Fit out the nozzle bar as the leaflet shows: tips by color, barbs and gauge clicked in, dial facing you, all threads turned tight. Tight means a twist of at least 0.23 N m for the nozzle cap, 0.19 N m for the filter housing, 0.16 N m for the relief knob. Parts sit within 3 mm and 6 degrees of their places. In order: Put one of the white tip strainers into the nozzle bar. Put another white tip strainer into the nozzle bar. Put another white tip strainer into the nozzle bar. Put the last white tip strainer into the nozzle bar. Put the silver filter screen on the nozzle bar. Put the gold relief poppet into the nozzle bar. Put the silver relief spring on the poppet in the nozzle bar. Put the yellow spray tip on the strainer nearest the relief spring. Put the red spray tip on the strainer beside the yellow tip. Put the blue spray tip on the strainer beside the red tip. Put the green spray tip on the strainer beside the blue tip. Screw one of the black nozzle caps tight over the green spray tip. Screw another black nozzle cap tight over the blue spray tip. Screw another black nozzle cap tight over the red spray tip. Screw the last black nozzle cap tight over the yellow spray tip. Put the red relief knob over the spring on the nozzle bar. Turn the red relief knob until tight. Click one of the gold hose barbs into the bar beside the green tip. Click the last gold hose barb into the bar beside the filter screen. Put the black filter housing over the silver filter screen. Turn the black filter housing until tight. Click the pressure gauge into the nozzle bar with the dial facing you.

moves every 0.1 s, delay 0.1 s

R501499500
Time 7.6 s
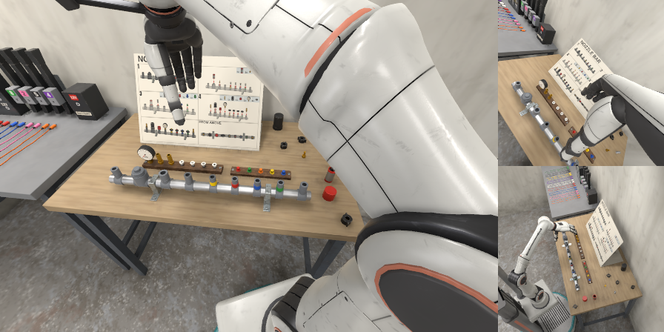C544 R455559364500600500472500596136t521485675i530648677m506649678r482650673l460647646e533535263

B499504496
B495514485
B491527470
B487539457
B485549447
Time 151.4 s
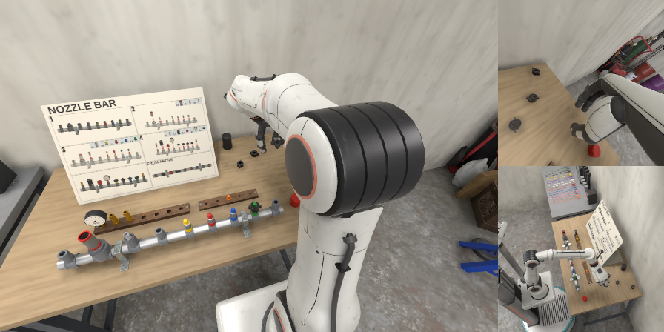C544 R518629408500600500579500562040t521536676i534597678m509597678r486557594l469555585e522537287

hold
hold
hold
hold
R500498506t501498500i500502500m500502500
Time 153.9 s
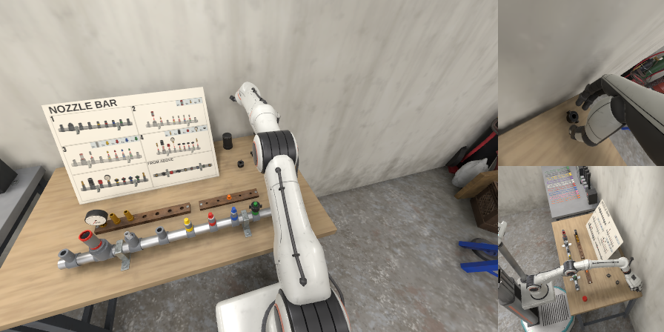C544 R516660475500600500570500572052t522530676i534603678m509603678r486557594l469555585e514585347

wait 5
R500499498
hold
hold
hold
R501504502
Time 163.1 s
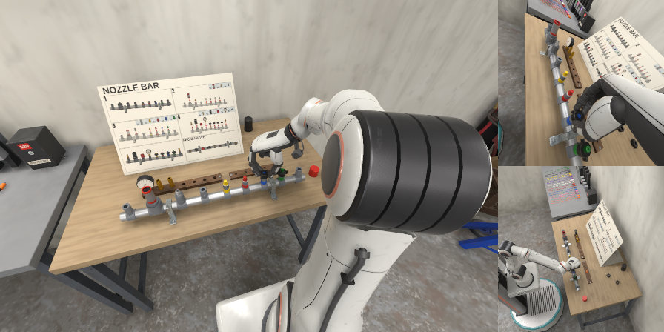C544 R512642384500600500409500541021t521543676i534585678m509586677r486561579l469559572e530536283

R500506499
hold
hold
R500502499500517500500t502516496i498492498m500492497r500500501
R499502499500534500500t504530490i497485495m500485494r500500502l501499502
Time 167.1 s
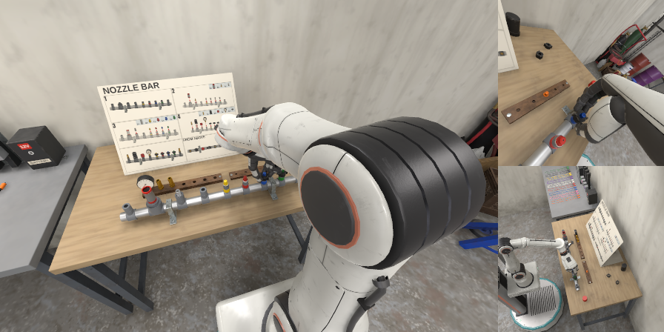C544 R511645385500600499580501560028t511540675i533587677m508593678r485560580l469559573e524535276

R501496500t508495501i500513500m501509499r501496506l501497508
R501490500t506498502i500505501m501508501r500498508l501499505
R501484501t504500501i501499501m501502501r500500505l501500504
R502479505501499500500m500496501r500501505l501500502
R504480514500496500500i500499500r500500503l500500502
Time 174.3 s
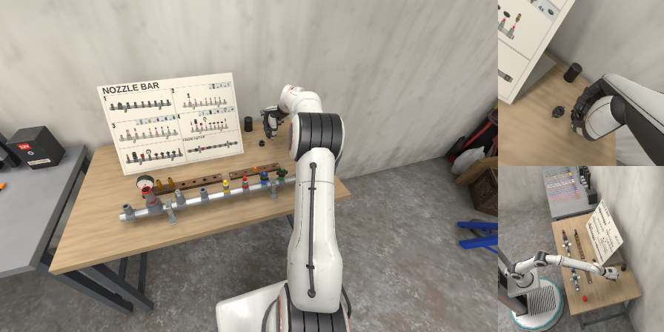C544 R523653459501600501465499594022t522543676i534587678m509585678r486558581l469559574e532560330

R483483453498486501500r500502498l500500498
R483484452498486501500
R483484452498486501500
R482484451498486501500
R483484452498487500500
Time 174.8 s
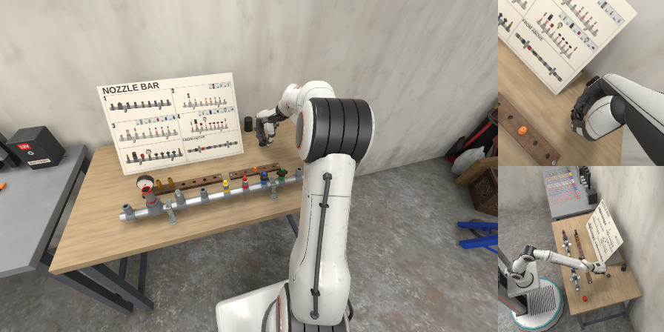C544 R514645436500600502445499583022t522543676i534587678m509585678r486560579l469559572e531546311

R483485452498486500500
R482486451498486501500
R483487452498486501500
R483486451498485500500
R483487451498486500500
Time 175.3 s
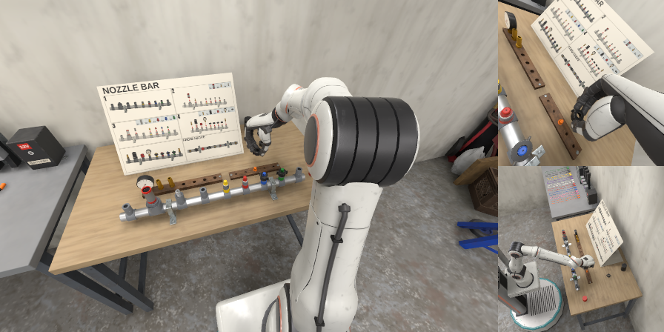C544 R505638410500600502426499567022t522543676i534587678m509585678r486560579l469559572e529538292

R482489450497486501500
R483492451497486501500
R483495453498486500500
R486498460498488500500
R491503474498492500500
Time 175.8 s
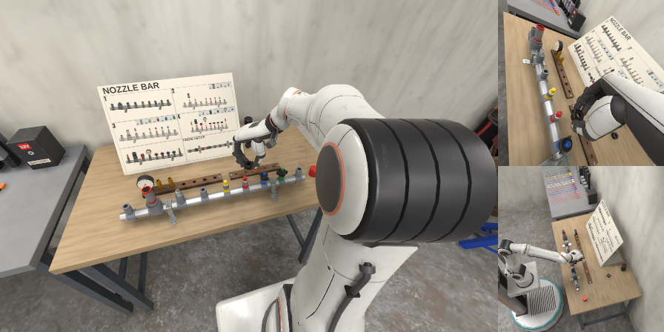C544 R495633383501600502410500544022t522543676i534587678m509585678r486560579l469559572e528535275

R495506486
R498504495498498501500
R500501499
hold
hold
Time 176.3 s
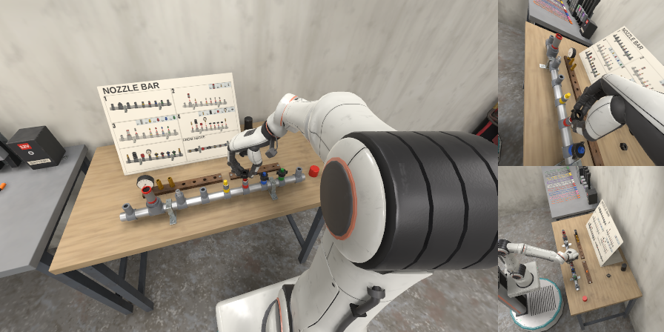C544 R494635379500600500408500540022t522543676i534587678m509585678r486560579l469559572e528535274

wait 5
R501500500
hold
hold
hold
R501503500
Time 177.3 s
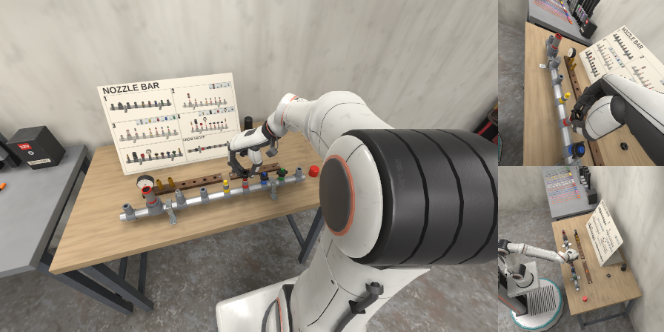C544 R494635379500600500408500540022t522543676i534587678m509585678r486560579l469559572e528535275

R501507500
R501510500
R501510499
R501511499
R500511499
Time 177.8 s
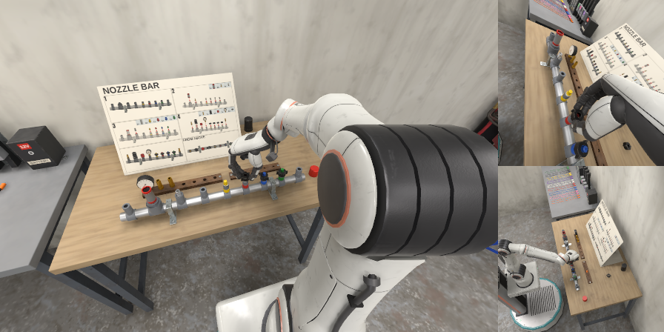C544 R494641379500600500408500540022t522543676i534587678m509585678r486560579l469559572e528535277

R500511500
R500509499
hold
hold
R500502500500515500500t502518496i499492498m499492498r500501501l501500501
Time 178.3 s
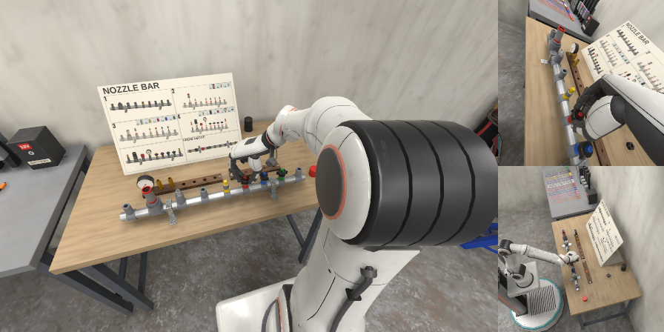C544 R494644379500600500408500540021t522543676i534587678m509585678r486560579l469559572e528535278

R500502500500530500500t503532489i498485495m499486494r500500502l501500502
R500502499501532500500t505546480i496479492m498479490
R500502499501527500500i496479492r499501500
R500502500501522499500t506546480i496479492r499501498l500500499
R499501501501520499500t506545481i496478492
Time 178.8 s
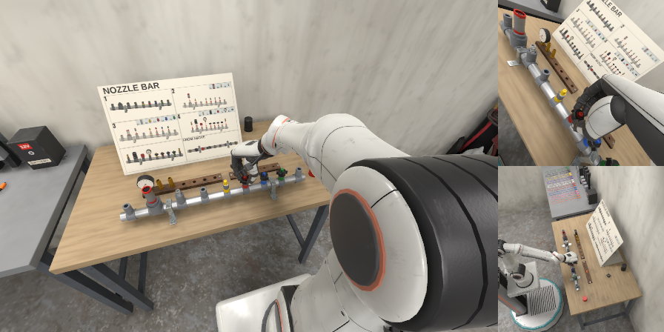C544 R494644379500600499439500579019t521545676i534586678m507584677r485561581l469559573e528535265

R499501501501519500500
R500501501501518500500
R499501501500517500500
R499501501500516500500
R499501501501515499500
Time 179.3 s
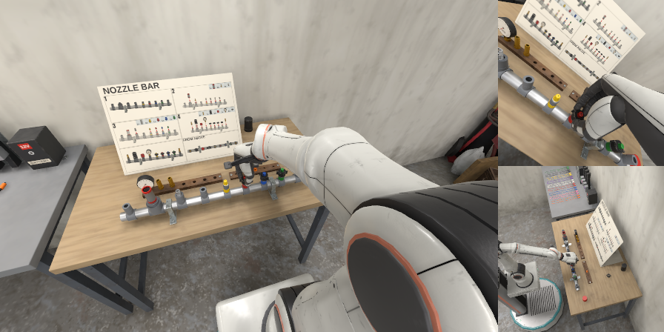C544 R494644379499600499469501595019t521544676i533586678m507583677r485561580l469559573e529535259

R499501501501515499500
R499501501500515500500
R499501501500516500500
R498501501500518500500
R498501501500519499500
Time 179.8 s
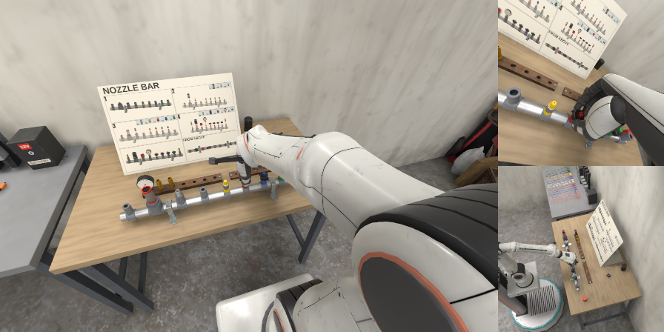C544 R494645379499600499498500600019t520544676i533585678m507584677r485561580l469559573e531535259

R499501501500519499500
R499501501501519500500
R499501501500527500500
R499501501500536499500
R499502502500543499500
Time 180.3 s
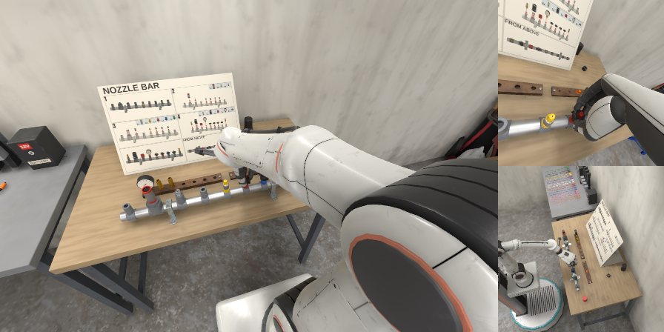C544 R494645379500600500545500589019t516545676i533584678m507585678r485561580l469559573e529535266

R499502501500545500500t512545481m501478490r500501499
R499501501499535500500
R500501500499517499500t517545481m500476489
R500501500t521544481m498474488
hold
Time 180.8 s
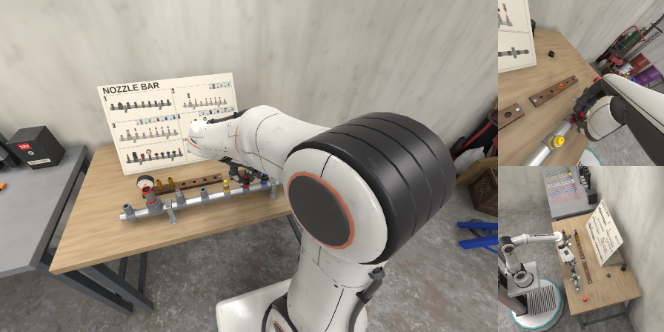C544 R494645379501600501580499560017t510546675i534582677m508587678r486561579l469559572e521535278

Rt523544481
R501501500500507501500
R501501500500515501500t524544481i496481492
R501501500499515500500
R501501499499509500500t527544481
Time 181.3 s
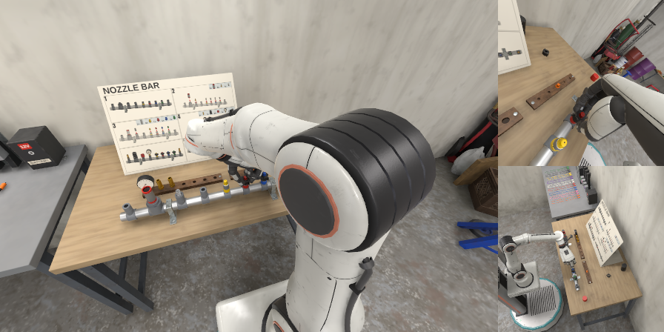C544 R494645380500600501587499549015t508547674i534582677m506586678r486561579l469559572e519536281

hold
Rt530544480i495481492m502475488
Rt526543482i495482492m502476488
Rt515521494i497491496m500488495
R499500501t498500500i500498500m498500500
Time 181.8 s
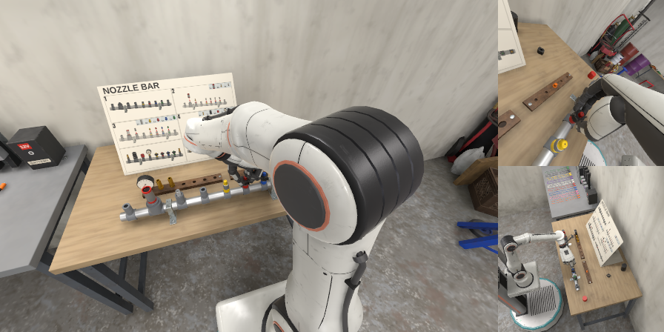C544 R494645379500600500588500547017t510547675i534584677m508586678r486561579l469559572e519536282

Rt498499499i500499499m498501500
R499500501500501500500t499499500m499502500
R500500500500500500500t501498500i500500499m499502500
Rt501497500i500502500m499503500
R500500500500499501500t507491501i500510500m500509499r500499502l500500503
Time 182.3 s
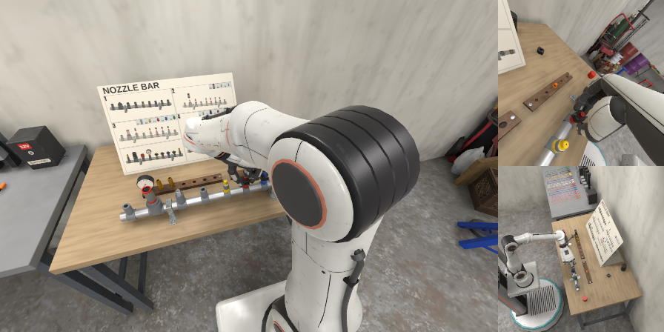C544 R494645379500600500588500547025t508542674i535587677m506590679r486561579l469559573e518536282

Rt510491502i500513501m502508500r500497509l500499505
R501494499t510495502i499509501m503505500r500498506l502496506
R501487499t506499501i499503501m502501500r500496506l502497507
R502481501500499500500t503501500r500497505l500500504
R502477505500498500500t502500500l500501504
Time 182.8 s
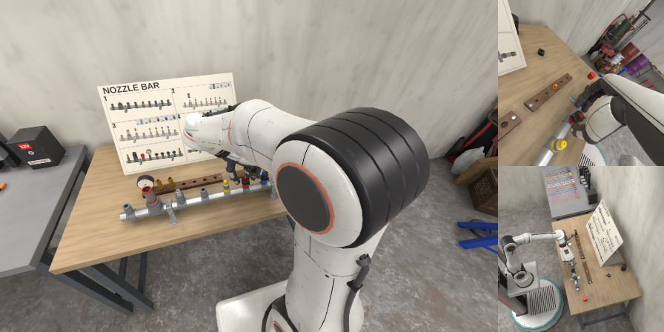C544 R494641380500600500588500548040t520536676i534597678m508597678r486556589l469556581e520536280

R505481516500493500500r500500503l501500503
R509490531500486500500r500501502l501500502
R512499541500481500500m501500500r500501502l501499501
R513504547500478500500r500501502
R514508548501478500500r500501501
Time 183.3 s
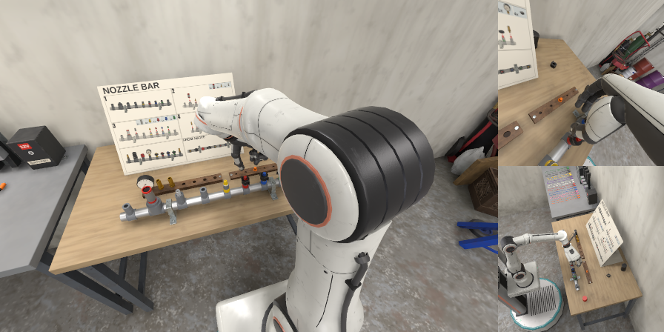C544 R498636397500600498572501570040t521536676i534597678m509597678r486556593l470556584e520536284

R514510549502478500500
R514512548502478501500
R513512547502478501500
R513513547503478501500
R513514547503478501500
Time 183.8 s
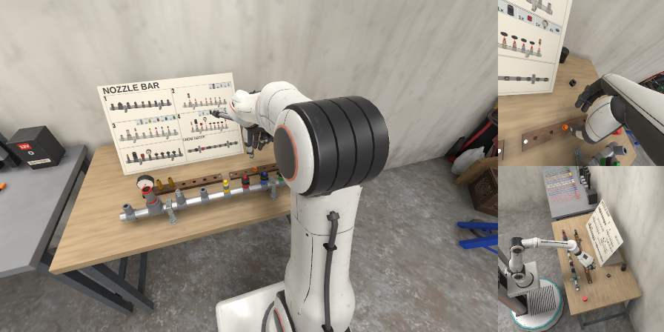C544 R506644426500600498532502595040t521536676i534597678m509597678r486557594l470555584e520540299

R513515545502479500500
R513514542503481500500
R513514541503482501500
R512514539502483501500
R512515540502482501500
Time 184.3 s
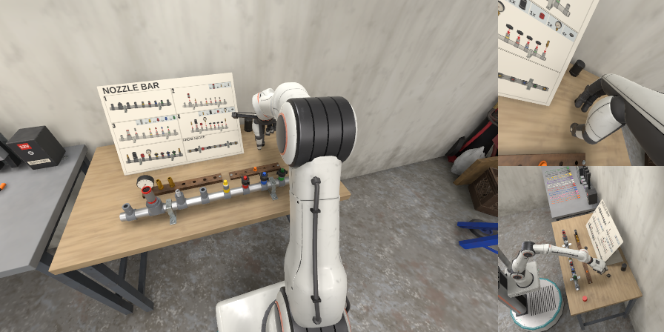C544 R512652449501600498497502600040t521536676i534597678m509597678r486557594l470555584e524550318

R511516539502482501500
R511517538502483501500
R508516529502487501500
R505511517502492501500
R502505507
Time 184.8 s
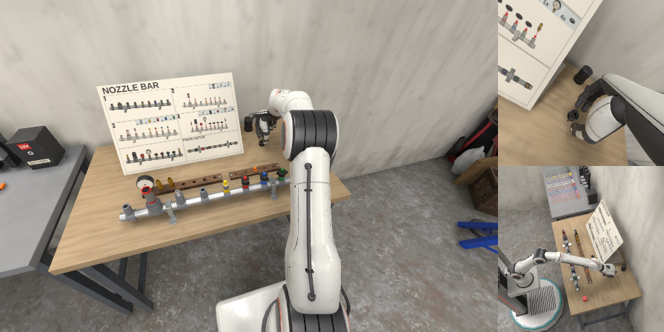C544 R516659463501600499473501596040t521536676i534597678m509597678r486557594l470555584e529565334

R501501502501499501500
R500500500
hold
hold
hold
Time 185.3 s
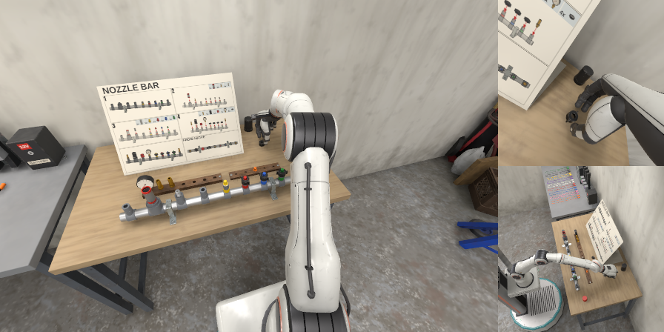C544 R516660464500600500472500596040t521536676i534597678m509597678r486557594l470555584e529566335

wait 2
Rt501498500i500502500m500502500
Rt501494500i500506500m500506500
Rt500495500
hold
Rt500499500
hold
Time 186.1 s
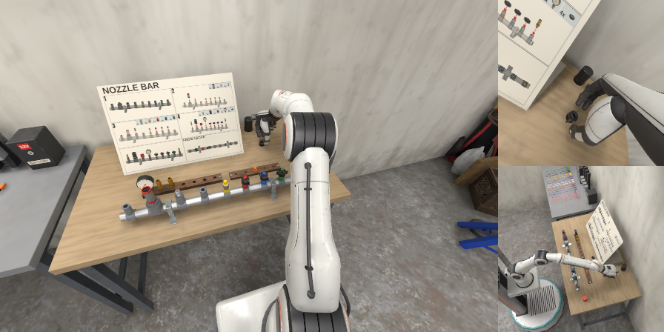C544 R516660464500600500472500596052t521530676i534603678m509603678r486557594l470555584e529566335

hold
R499499499501494500500
R499499500500488500500
R499500500500480500500
R498501500500473501500
R498500500500469501500
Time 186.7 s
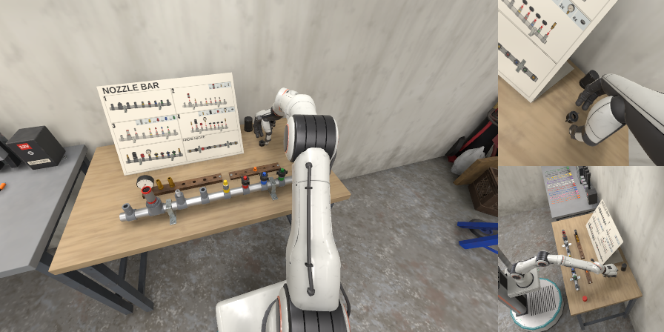C544 R515660465501600500446500584052t521530677i534603678m509603678r486557594l470555584e532571339

R498500500499468501500
R498504500499474501500
R499509499499483501500
R500512499499491501500
R500514499
